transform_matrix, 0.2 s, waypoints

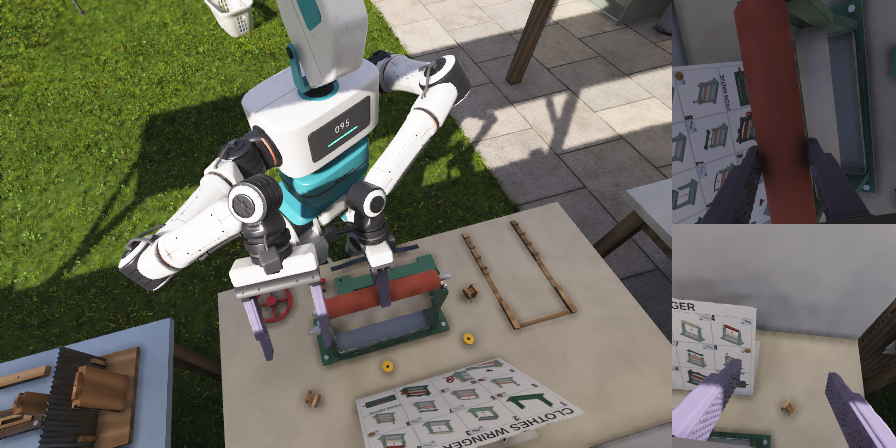R 482 -402 453, 53 -31 -79, -50 -86 0, 89. L 469 -181 265, 38 -19 -90, -80 42 -43, 47. Base. Camera 656 -399 1017, -46 30 -84, 66 75 -9
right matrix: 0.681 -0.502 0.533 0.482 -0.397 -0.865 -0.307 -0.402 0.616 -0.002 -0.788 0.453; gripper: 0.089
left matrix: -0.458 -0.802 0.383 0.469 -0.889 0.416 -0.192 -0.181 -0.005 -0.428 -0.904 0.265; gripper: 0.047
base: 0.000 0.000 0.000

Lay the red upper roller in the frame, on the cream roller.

right matrix: 0.681 -0.502 0.534 0.482 -0.396 -0.865 -0.308 -0.402 0.616 -0.002 -0.788 0.453
left matrix: -0.458 -0.801 0.385 0.469 -0.889 0.415 -0.193 -0.181 -0.005 -0.431 -0.902 0.264; gripper: 0.037
